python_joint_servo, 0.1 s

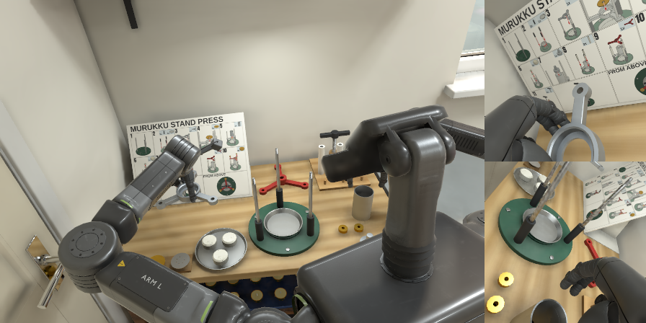R joints 79 75 -61 116 100 -66 -16, 437 -266 135, 0 0 -100, 57 82 0, 71, tips 15 4 124, 24 90 126, 6 90 125, -10 40 66, -21 39 59. L joints 113 45 -98 93 68 -73 62, 614 235 177, 0 0 -100, -98 -18 0, 63, tips 15 -6 124, 24 -85 125, 6 -83 125, -10 -43 56, -22 -42 51. Torso joints 200. Base. Camera -173 287 794, 78 -23 -58, -36 -93 -11
right.servo_j([1.382, 1.310, -1.064, 2.033, 1.747, -1.155, -0.276])
right.gripper.move(0.071)
right.move_thumb(0.015, 0.004, 0.124)
right.move_index(0.024, 0.090, 0.126)
right.move_middle(0.006, 0.090, 0.125)
right.move_ring(-0.010, 0.040, 0.066)
right.move_little(-0.021, 0.039, 0.059)
left.servo_j([1.976, 0.784, -1.706, 1.622, 1.194, -1.283, 1.086])
left.gripper.move(0.063)
left.move_thumb(0.015, -0.006, 0.124)
left.move_index(0.024, -0.085, 0.125)
left.move_middle(0.006, -0.083, 0.125)
left.move_ring(-0.010, -0.043, 0.056)
left.move_little(-0.022, -0.042, 0.051)
torso.move(0.200)
base.move(0.000, 0.000, 0.000)

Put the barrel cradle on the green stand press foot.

right.move_thumb(0.015, 0.004, 0.125)
right.move_little(-0.021, 0.040, 0.059)
left.servo_j([2.027, 0.686, -1.662, 1.616, 1.231, -1.388, 1.149])
left.gripper.move(0.048)
left.move_thumb(0.016, -0.035, 0.121)
left.move_index(0.023, -0.069, 0.123)
left.move_middle(0.006, -0.070, 0.122)
left.move_little(-0.021, -0.042, 0.051)
